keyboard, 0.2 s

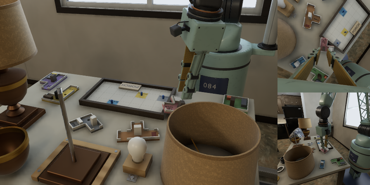R 137 394 703, -12 98 13, -14 -15 98, 30. Camera 492, -2 50 87, 100 3 0

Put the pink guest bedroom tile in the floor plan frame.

> a1 f14 w2
